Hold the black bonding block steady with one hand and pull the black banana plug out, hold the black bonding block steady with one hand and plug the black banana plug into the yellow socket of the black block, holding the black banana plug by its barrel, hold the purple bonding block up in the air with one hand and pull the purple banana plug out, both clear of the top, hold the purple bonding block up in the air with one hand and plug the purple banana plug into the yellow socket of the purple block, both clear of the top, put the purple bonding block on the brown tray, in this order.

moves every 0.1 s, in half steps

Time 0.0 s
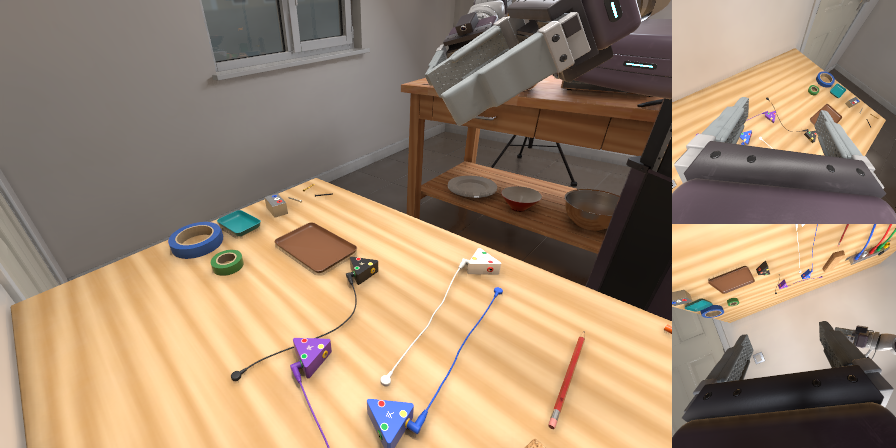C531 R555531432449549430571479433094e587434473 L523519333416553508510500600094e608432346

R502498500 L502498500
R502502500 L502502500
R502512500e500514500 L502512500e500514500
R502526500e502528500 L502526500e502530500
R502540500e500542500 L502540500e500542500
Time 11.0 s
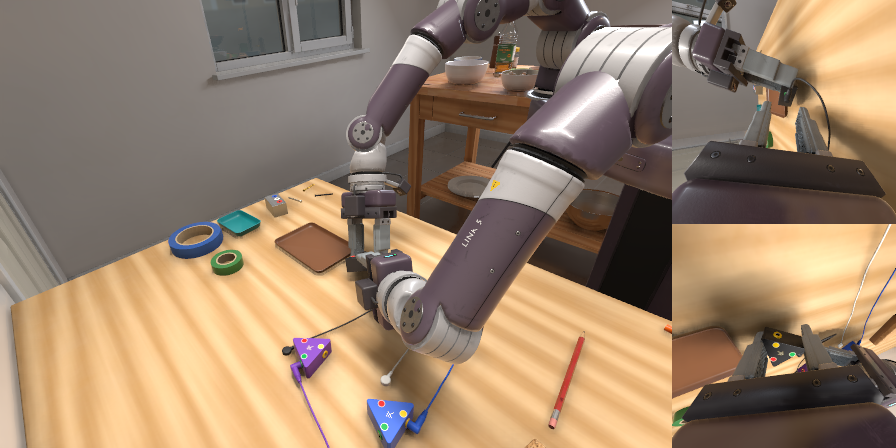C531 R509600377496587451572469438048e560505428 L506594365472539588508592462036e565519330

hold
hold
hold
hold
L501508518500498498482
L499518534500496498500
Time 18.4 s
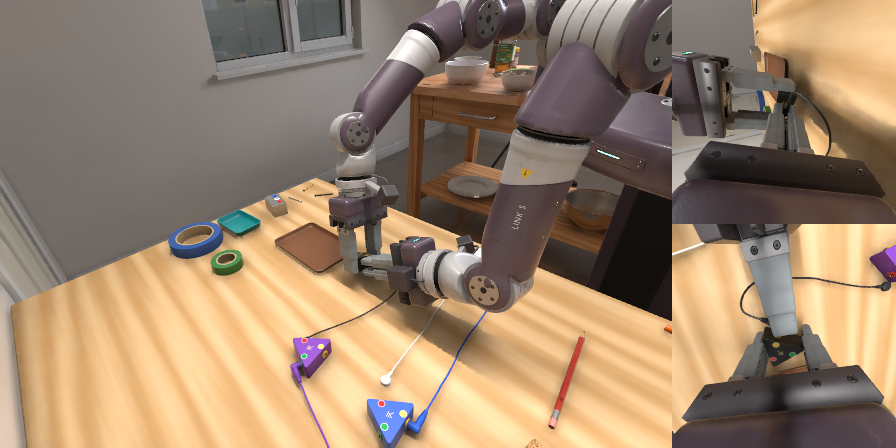C531 R506599374502596473425484436048e556507419 L507598372435538566514591462007e566509339

R503490490 L499506520
L499506518500502498500
hold
hold
hold
R503494496498500500500 L501500506
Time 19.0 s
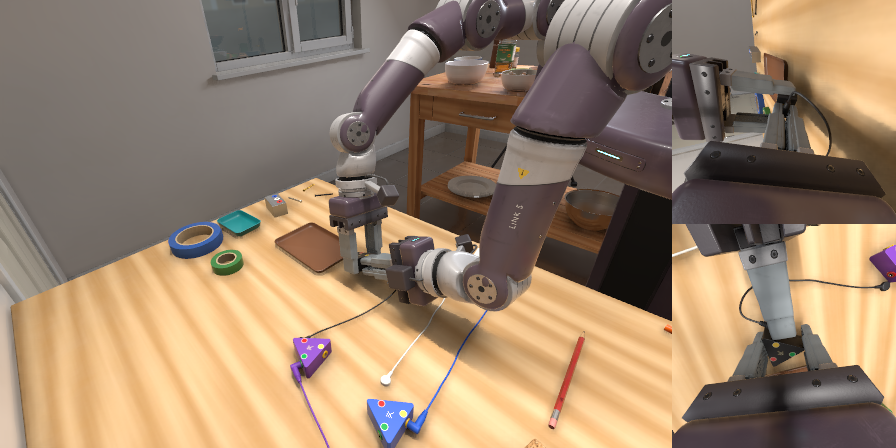C531 R506599374502596473425484436048e556507419 L507598373435538566515591462007e565510340

R502498502 L500496502502500502500
R501500504500500500500 L500496500
hold
hold
L502496500500498500510
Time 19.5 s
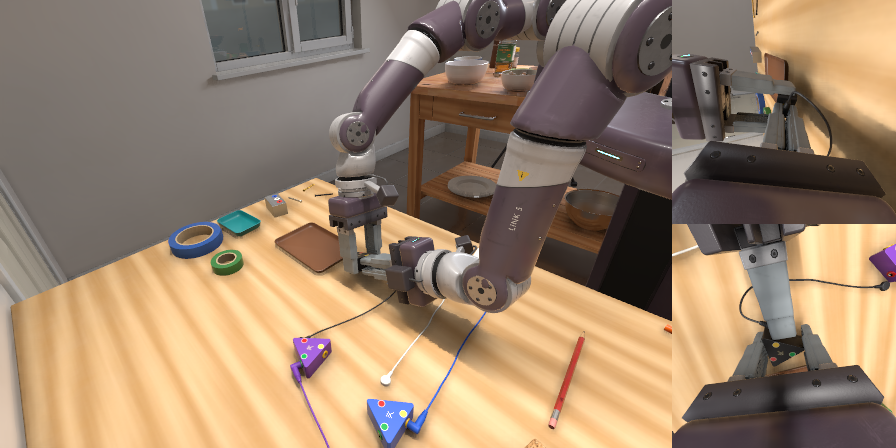C531 R506599374502596473425484436048e556507419 L507598373435537566514591462008e565510340

hold
hold
hold
L504496499
L514492490
L524484477502498500500
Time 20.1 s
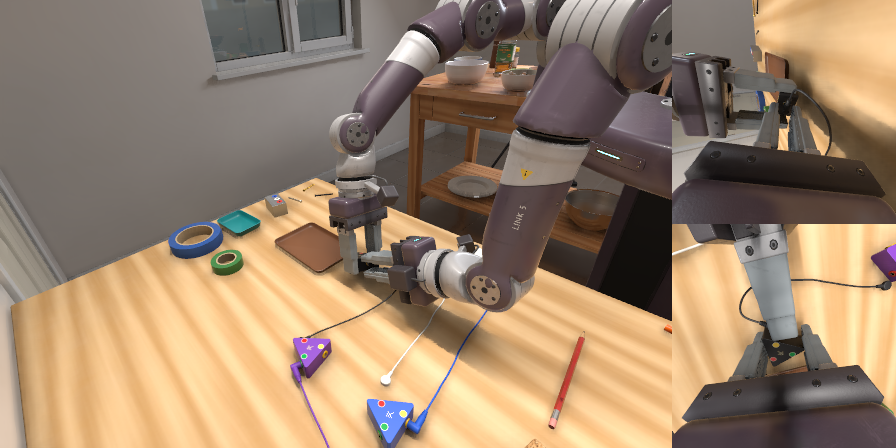C531 R506599374502596473425484436048e556507419 L508598372435537566515591462017e566509339

L537472453510488498500
R504496501500498500500 L546464432521476493500
R504498501505490505500 L547462418527466492500
R504500503513480510500 L543464413530462490540
R505500505520470515500 L540464409532462491540
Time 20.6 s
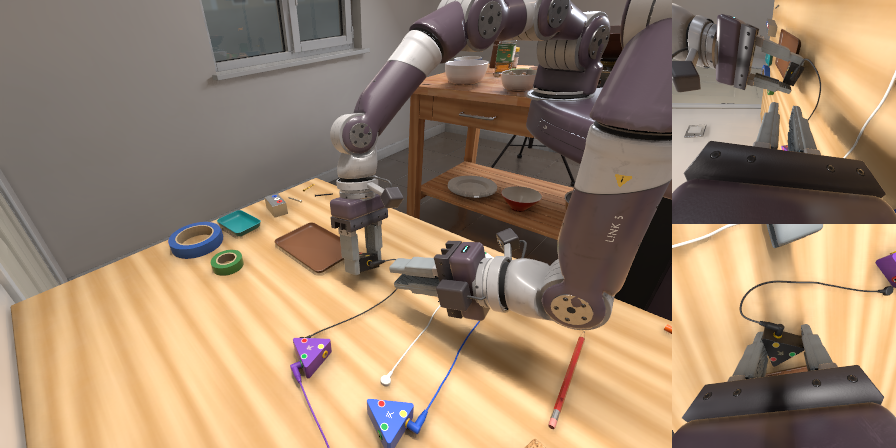C531 R506600374501597477430484430048e557508417 L519589354423531555526595484019e574503326

R506502503524464518500 L538464407534462491540
R506504503528460518500 L538464407534460491523
R505508505528460518500 L536466406532460491500
R505510505528460518500 L536468406532460491500
R505514505524462518500 L538466407532460491500
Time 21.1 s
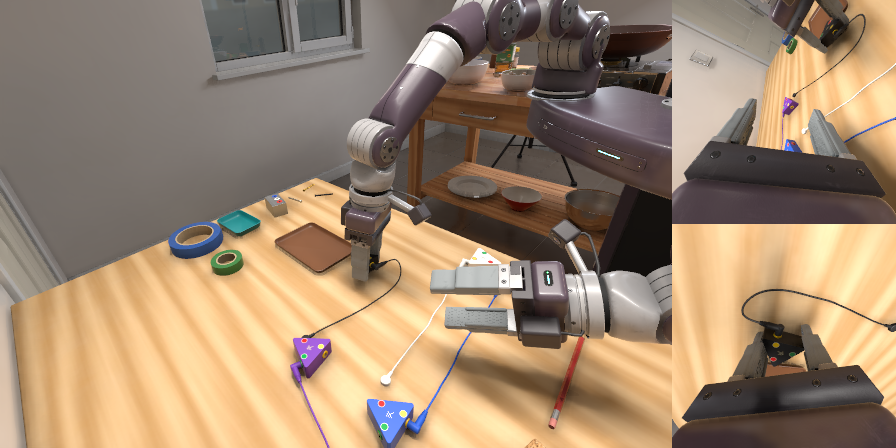C531 R507602375489599499461495408048e561508410 L528581328409526533534591523074e587497313

R503516505516474513500 L538466407532460491500
R503514505507488505510 L538468405532460489500
R504508503502498502508 L538470405532460489500
R502502502 L538470409532462491500
R502498502500500500500 L534474422525468494500
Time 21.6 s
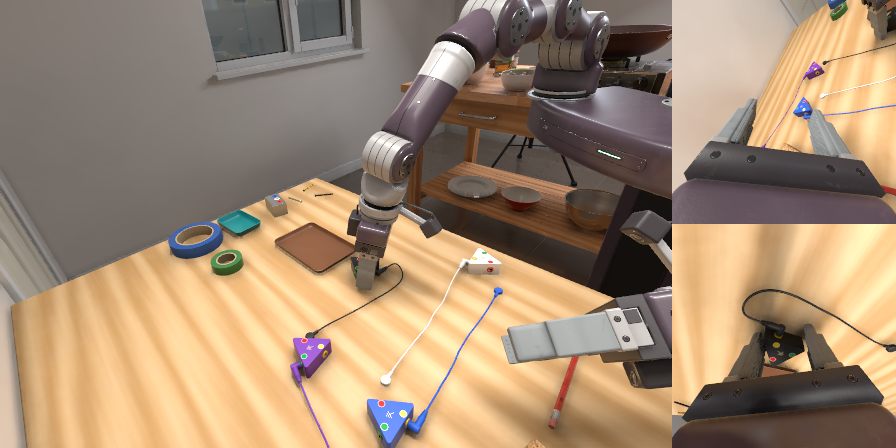C531 R507605375483598505472500404056e563510408 L538573303405529507528576559074e600488306

L527480441519476495500
L515488468511486496500
hold
L502498500500498500500
L502498502
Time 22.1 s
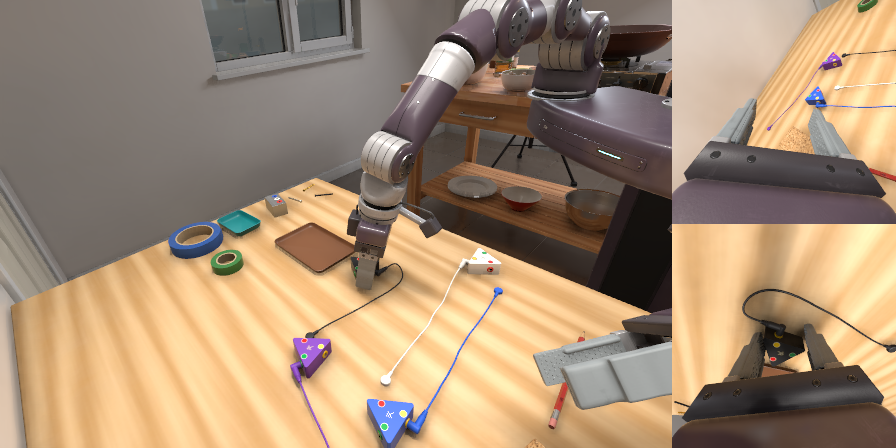C531 R507605375484599505472501404056e563510408 L542571295405531499522570568074e604484305

R502494502 L500498502
R504470501 L493500507501500496500
R506448501498496502500 L486504512499498492500
R504450503495478505500 L480504515498498488500
R499466506495462509500 L477506517496498483500
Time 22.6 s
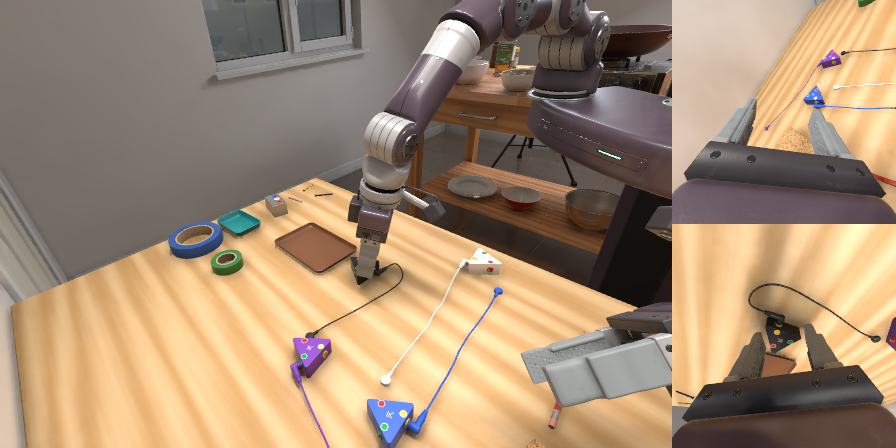C531 R508597375481598503478498402056e564502409 L539572296407536498525569568074e601483308

R499482506495470507500 L484504512498498488500
L495500507
R502496502500496502480 L500498502
R497490504497482508500 L491502507497498493500
R495482509491462517500 L480506515496498485500
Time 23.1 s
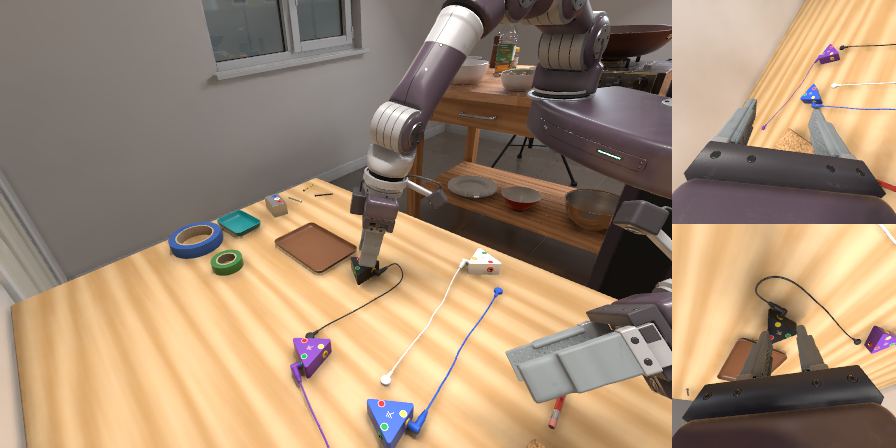C531 R507595375476597496497495400036e565497412 L535573298410543496529568568074e598480312

R490476515491452523500 L473506520495496481500
R489476519492450527500 L471506520495494481500
R489478519494452529500 L473508520496494483500
R489478517498452530500 L471508518496494483500
R489478519501454533500 L471508518496494483500
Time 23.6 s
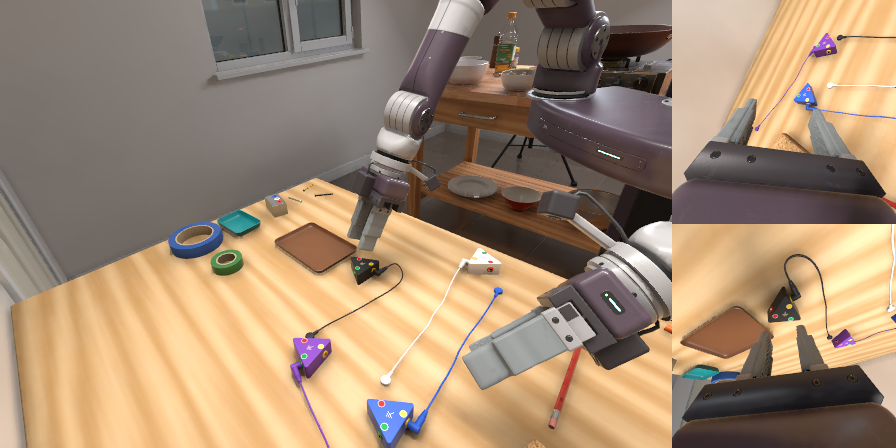C531 R504589379459588476542495409036e567487419 L528576303418556491537565567074e592476321

R489480521503456533500e495480521 L471508518496494483500e487494522
R489480523505456535500e493484521 L473508518498492486500e481496536
R489480523509456536500 L471506518500490486500
R488480525511458534500 L471508518500490486500
R490480525513456532500 L471506518502492488500
